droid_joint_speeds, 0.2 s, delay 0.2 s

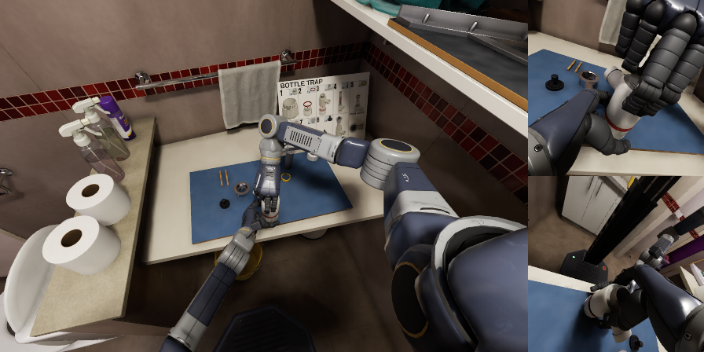R joints 25 69 -89 58 104 -101 -126, 452 -129 926, 0 4 -100, -94 34 1, 52, tips 14 12 124, 23 79 125, 6 79 125, -10 43 56, -22 42 51. L joints 77 -3 -116 76 -25 -14 92, 450 -128 839, 21 -81 -55, -97 -25 0, 66, tips 15 -6 124, 24 -88 125, 6 -87 125, -10 -40 66, -22 -39 60. Torso joints 666. Base. Head -14 52. Camera 107 -18 1520, 59 -15 -79, -24 -97 0

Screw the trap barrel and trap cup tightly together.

[0.00, 0.00, 0.00, 0.00, 0.00, 0.00, 0.00, 0.62, 0.000, 0.000, 0.000, 0.000, 0.000, 0.000, 0.000, 0.000, 0.000, 0.000, 0.000, 0.000, 0.000, 0.000, 0.000, 0.00, 0.00, 0.00, 0.00, -0.01, 0.00, 0.00, 0.31, 0.000, 0.000, 0.000, 0.000, 0.000, 0.000, 0.000, 0.000, 0.000, 0.000, 0.000, 0.000, 0.000, 0.000, 0.000, 0.000, 0.000, 0.000, 0.00, 0.00, 0.00]
